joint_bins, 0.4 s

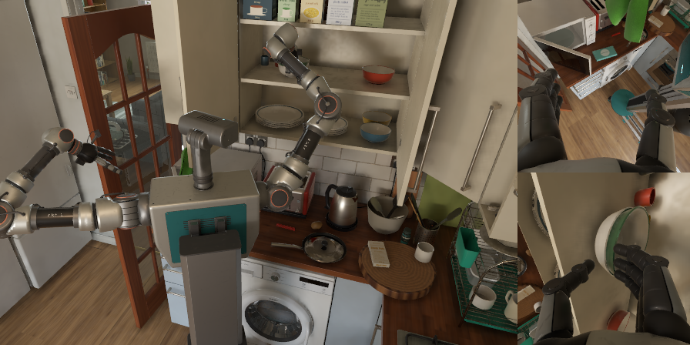R joints -22 140 62 79 95 -91 51, 599 -448 1793, 67 -30 -68, 62 -28 73, 28, tips 0 -23 145, 23 23 147, 0 23 147, -23 23 147. L joints 66 102 -28 131 146 -73 64, 371 343 1484, 24 -70 -67, -93 -37 6, 126, tips 0 76 145, 23 -74 147, 0 -74 147, -23 -74 147. Torso joints 942. Base. Camera -1008 41 2225, 84 -18 -51, -20 -98 1

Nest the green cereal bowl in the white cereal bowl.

137 126 129 139 129 124 134 69 128 124 128 128 131 128 128 131 129 128 131 128 129 130 127 128 130 128 127 255 128 128 128 128 128 128 128 128 128 128 128 128 128 128 128 128
